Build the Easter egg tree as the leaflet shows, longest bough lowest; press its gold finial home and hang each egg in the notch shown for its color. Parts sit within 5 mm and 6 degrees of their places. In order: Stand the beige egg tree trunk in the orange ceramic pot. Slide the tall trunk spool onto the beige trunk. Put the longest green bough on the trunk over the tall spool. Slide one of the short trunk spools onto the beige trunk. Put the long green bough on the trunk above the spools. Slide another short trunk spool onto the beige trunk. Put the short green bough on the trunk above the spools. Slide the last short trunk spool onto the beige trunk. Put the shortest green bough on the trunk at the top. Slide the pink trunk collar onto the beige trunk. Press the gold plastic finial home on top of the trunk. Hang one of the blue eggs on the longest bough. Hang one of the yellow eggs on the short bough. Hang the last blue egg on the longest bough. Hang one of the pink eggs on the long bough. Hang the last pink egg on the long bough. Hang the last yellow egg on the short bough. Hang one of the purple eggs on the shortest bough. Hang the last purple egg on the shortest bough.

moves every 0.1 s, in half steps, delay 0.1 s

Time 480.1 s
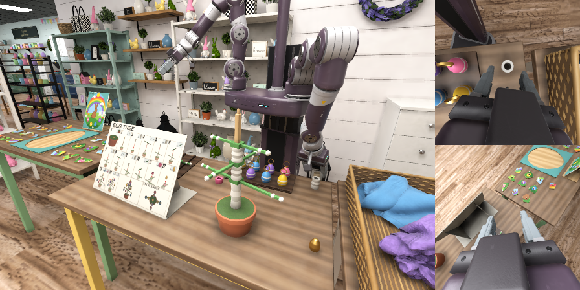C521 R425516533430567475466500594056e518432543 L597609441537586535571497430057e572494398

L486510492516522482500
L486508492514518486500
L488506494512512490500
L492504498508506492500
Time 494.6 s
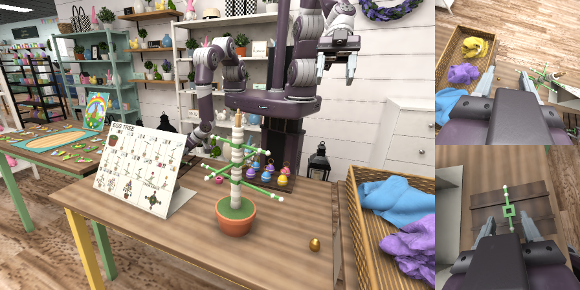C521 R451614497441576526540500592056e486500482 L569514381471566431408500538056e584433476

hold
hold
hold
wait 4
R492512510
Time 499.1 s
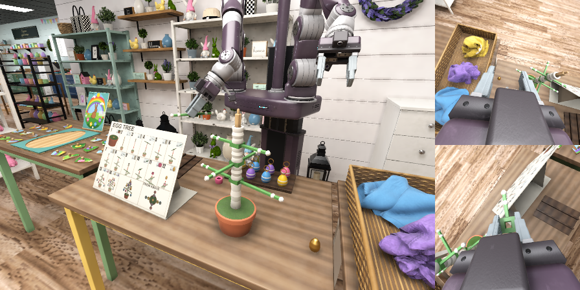C521 R472545433438576480468499595031e513452494 L569514381472567431408500538056e584433476

R536446417498474500500
R540450415500474500500
R548456415500472500500
R554462415498470500500
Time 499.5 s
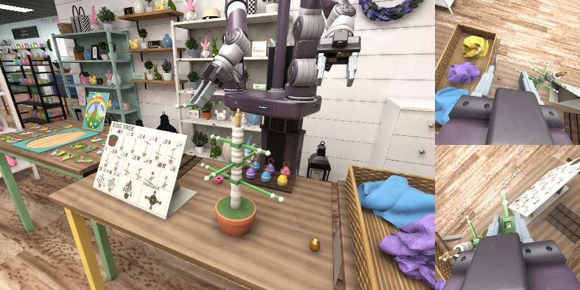C521 R481534413443576468450499587031e516453491 L569514381472567431408500538056e584433476

R562470418498472498500
R564476422498472498500 L500498504
R560480430498474498500
R552486441498478498500
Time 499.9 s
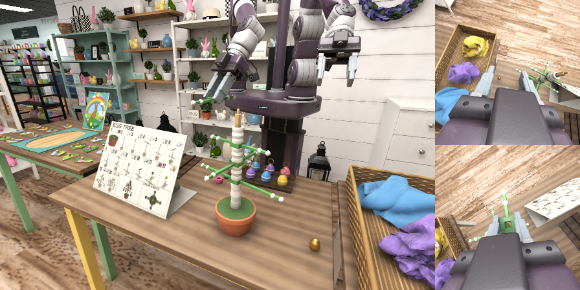C521 R495527395452577457433499574031e520458485 L569514381472567431408500538056e584433476

R539492459498484500500
R525494475498490500500
R512498490
hold
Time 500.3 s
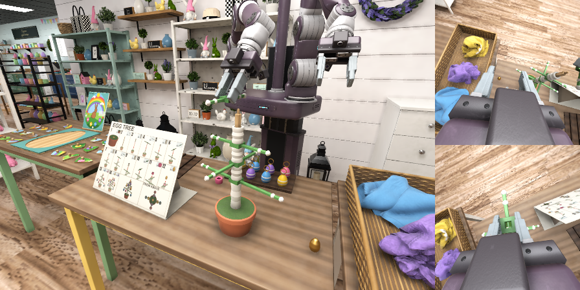C521 R502526386457577452426500567031e523464481 L569514381472567431408500538056e584433476

hold
R500498504
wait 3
R498498504
hold
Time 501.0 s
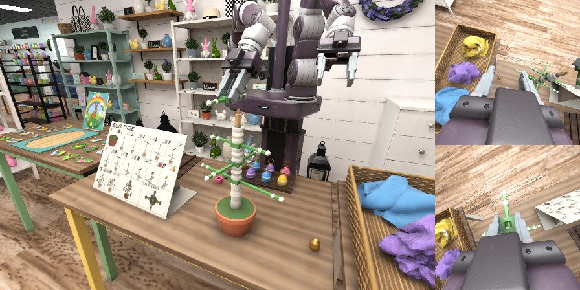C521 R502526386457577452426500567031e523464481 L569514381472567431408500538056e584433476

hold
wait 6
R516504506
R532512509
R532518507
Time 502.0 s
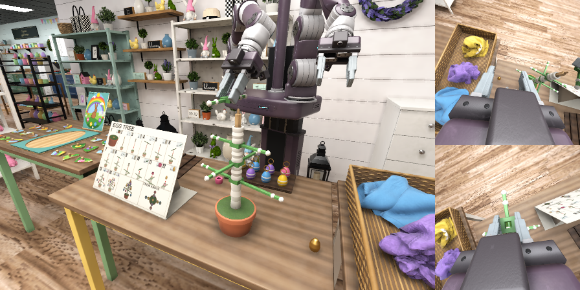C521 R504527386457577452426500567031e524464481 L569514381472567431408500538056e584433476

R526520505500500498500
R514524504
R502526504
R498526504
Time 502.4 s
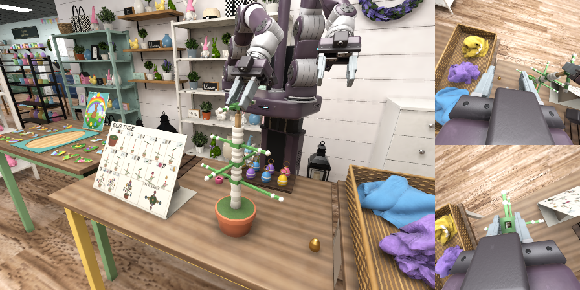C521 R509532387458577452426501567031e526465480 L569514381472567431408500538056e584433476

R500522504
hold
R500500504
hold
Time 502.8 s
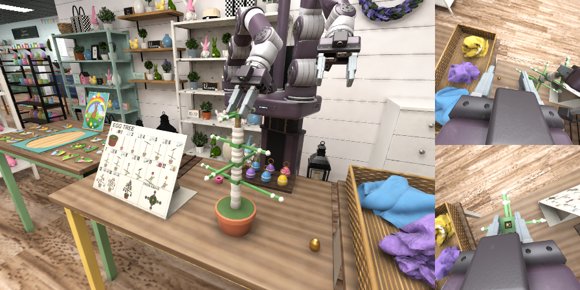C521 R509537387458577452426501567031e526467479 L569514381472567431408500538056e584433476

hold
R500510502
R500524502
R500528502
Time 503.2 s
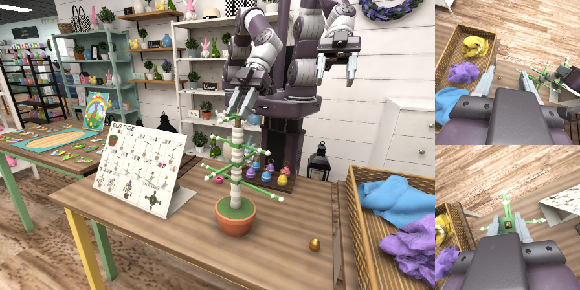C521 R509538387458577453426501567031e526467479 L569514381472567431408500538056e584433476

R500524502
R500516504
R500508504500500500525
hold
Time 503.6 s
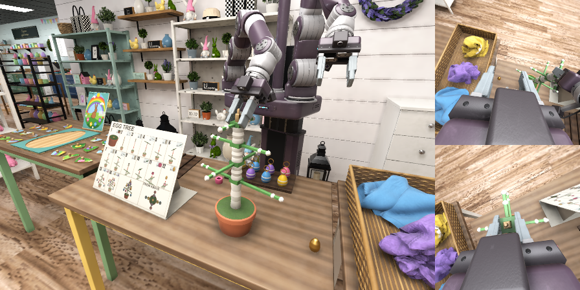C521 R509543387458577452426501567031e527469477 L569514381472567431408500538056e584433476

hold
hold
hold
hold
R512488516
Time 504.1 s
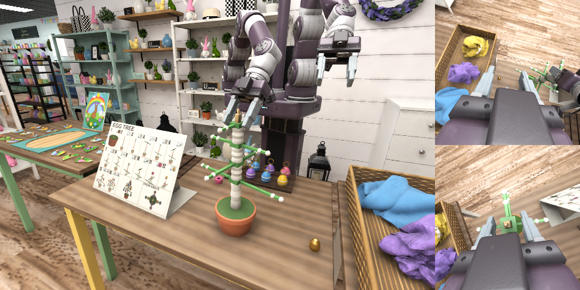C521 R509544387458577453426501567056e527470477 L569514381472567431408500538056e584433476

R523478531
R539466547
R546462559500498500500
R542470565498492502500
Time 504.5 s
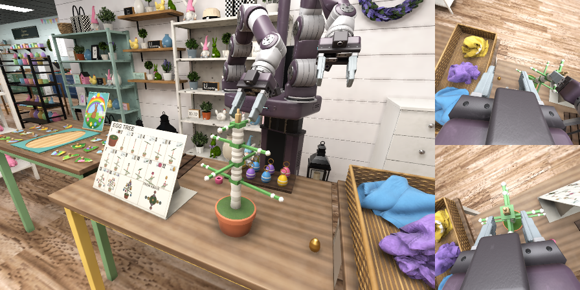C521 R515538394458577452425501567056e529464482 L569514381472567431408500538056e584433476

R530484565496488504500
R520500565494484506500
R514514568494482506500
R504532572496480504500
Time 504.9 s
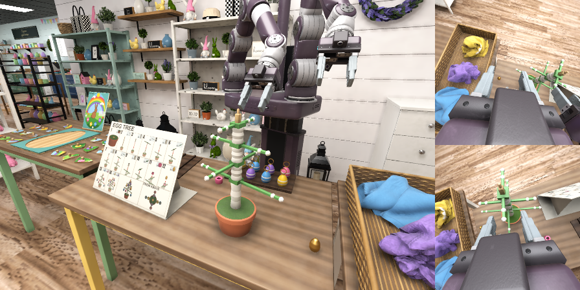C521 R522536408461573444419501558056e531453493 L569514381472567431408500538056e584433476

R496550572498480502500
R486568566502482502500
R476578559504486502500
R469582553504486500500
